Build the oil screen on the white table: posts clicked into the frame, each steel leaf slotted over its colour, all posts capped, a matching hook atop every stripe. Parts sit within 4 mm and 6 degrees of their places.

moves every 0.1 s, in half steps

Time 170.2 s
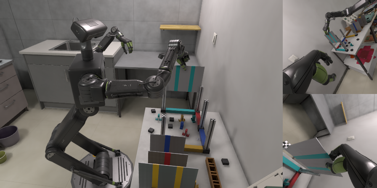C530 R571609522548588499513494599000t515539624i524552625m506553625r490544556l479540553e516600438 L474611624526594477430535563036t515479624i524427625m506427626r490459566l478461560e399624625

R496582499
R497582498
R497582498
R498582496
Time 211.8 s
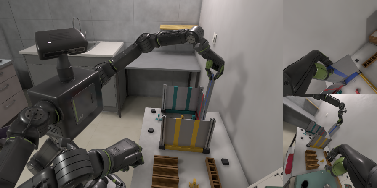C530 R491611342523594525564466569017t515531624i524563625m506563625r490540566l479540559e404614302 L588590446504600500403504524000t514460624i523448626m505447625r490457556l478459551e507562504

L543510530500476497500
L527508521501484498500
L513506512500490500500
L504502505
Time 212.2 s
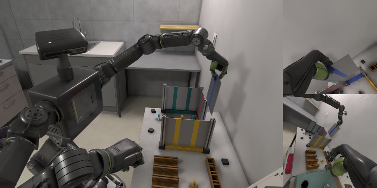C530 R491611342523594525564466569017t515531624i524563625m506563625r490540566l479540559e404614302 L593592450504600500401504514000t514460624i523448626m505447625r490457556l478459551e508563501

hold
hold
hold
hold
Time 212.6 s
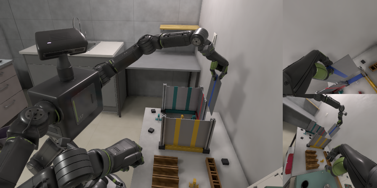C530 R490611342523594525564466569017t515531624i524563625m506563625r490540566l479540559e404614302 L593592450504600500401504514000t514460624i523448626m505447625r490457556l478459551e509563500

hold
L496496502
hold
hold
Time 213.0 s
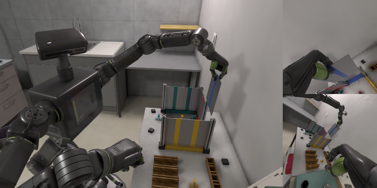C530 R491611342523594525564466569017t515531624i524563625m506563625r490540566l479540559e404614302 L593592450504600500401504514000t514460624i523448626m505447625r490457556l478459551e509563501

hold
Lt501485494l501501502
hold
hold
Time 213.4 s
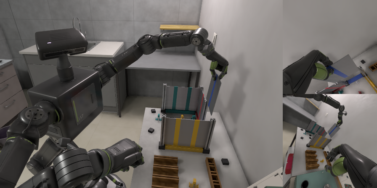C530 R491611342523594525564466569017t515531624i524563625m506563625r490540566l479540559e404614302 L593592450504600500401504514000t514460624i523448626m505447625r490457556l478460552e509563501

Ll501501501
hold
Ll501501501
hold
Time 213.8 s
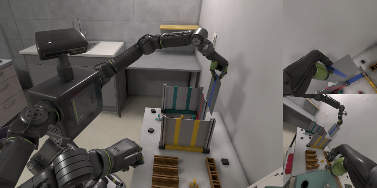C530 R491611342523594525564466569017t515531624i524563625m506563625r490540566l479540559e404614302 L593592450504600500401504514000t514460624i523448626m505447625r490457556l479461553e509563501

hold
hold
L500502500
L503504500500498500500
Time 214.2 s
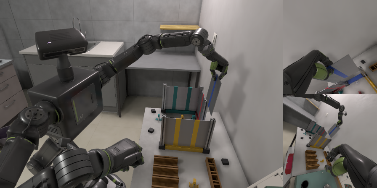C530 R490611342523594525564466569017t515531624i524563625m506563625r490540566l479540559e404614302 L594592450504600500401504514000t514460624i523448626m505447625r490457556l479461553e509563501

L504506498
L504506498500496500500
L504506498
L503504500
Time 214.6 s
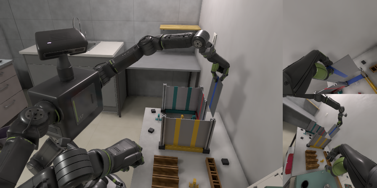C530 R491611342523594525564466569017t515531624i524563625m506563625r490540566l479540559e404614302 L595594449504600500401504511000t514460624i523448626m505447625r490457556l479461553e509564499

L500504500
L499504502
L498506503
L496508502
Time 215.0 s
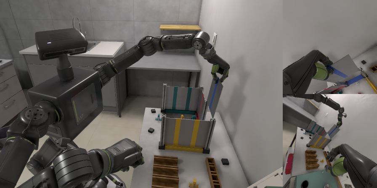C530 R490611342523594525564466569017t515531624i524563625m506563625r490540566l479540559e404614302 L595596449504600500401504512000t514460624i523448626m505447625r490457556l479461553e510565499

L497510500
L499510502
L499506502
hold
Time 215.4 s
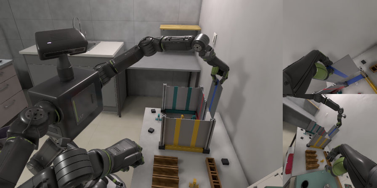C530 R491611342523594525564466569017t515531624i524563625m506563625r490540566l479540559e404614302 L595598449504600500401504512000t514460624i523448626m505447625r490457556l479461553e510566500

L496498502
hold
hold
L491508508496498495500
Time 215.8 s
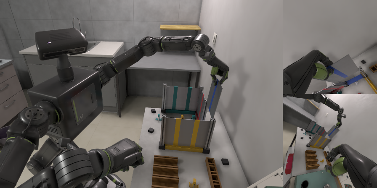C530 R490611342523594525564466569017t515531624i524563625m506563625r490540566l479540559e404614302 L595598449505600500401505511000t514460624i523448626m505447625r490457556l479461553e510566500

L486522512493500492500
L487542510
L494558505e501514518
L497576500
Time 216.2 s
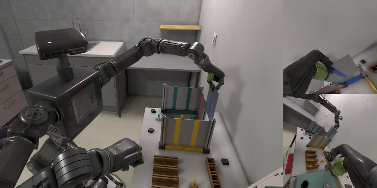C530 R490611342523594525564466569017t515531624i524563625m506563625r490540566l479540559e404614302 L593609450508600497401508511000t514461624i523448626m505447625r490457556l479461553e509568507

L498584499
L497590500e515544514
L499588502e514546511
L499586502e512536504
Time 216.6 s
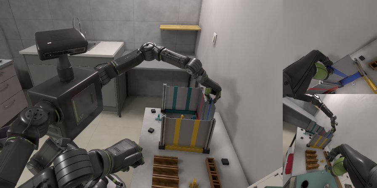C530 R491611342523594525564466569017t515531624i524563625m506563625r490540566l479540559e404614302 L594629450507600497401508512000t514461624i523448626m505447625r490457556l479461553e512576510

L497582500e512532501
L496572502e510530500
L497560500e510526497
L499540502e507520498
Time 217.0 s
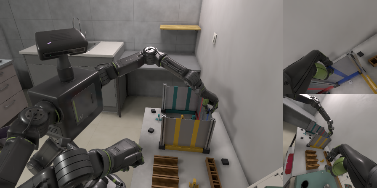C530 R491611342523594525564466569017t515531624i524563625m506563625r490540566l479540559e404614302 L593644450507600497401507512000t514461624i523448626m505447625r490457556l479461553e514582511

L499522502e506516499
L498510503e503512500
hold
hold
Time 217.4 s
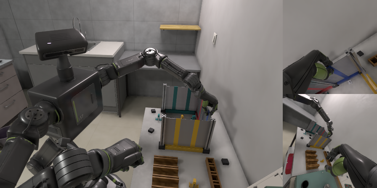C530 R490611342523594525564466569017t515531624i524563625m506563625r490540566l479540559e404615302 L593646450507600497401508512000t514460624i523448626m505447625r490457556l479461553e514585511

L499500502
Lt501489496i499506498m500506497l500501501
Lt500496499i500502499m500502499
L497498500t500501500i500499500m500499500l500499500
L497496500t500503500i500497500m500497500l500499500
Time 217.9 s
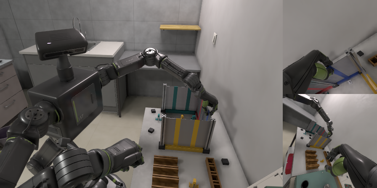C530 R490611342523594525564466569017t515531624i524563625m506563625r490540566l479540559e404615302 L593646450507600497401508512000t514462624i524447626m505447625r490457556l479461554e514584511

L499492502t500505500i499495500m500495500
L499476502t500518500i500479500m500482500r500501502l500500502
L499458502t501521500i500478500m500477500r500503504l501501503
L497448500500504500500t501517500i500481499r500502506
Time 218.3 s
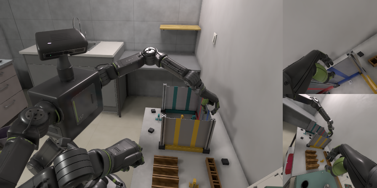C530 R491611342523594525564466569017t515531624i524563625m506563625r490540566l479540559e404615302 L593642450507600497401507512030t514476624i523431626m505431625r490458558l478461555e514583511

L493450502501508498500i500491499m501491500r500501503l501501503
L484456505501518498500r500500502
L473464509500526500500r500500502
L456482515502532501500l500500501
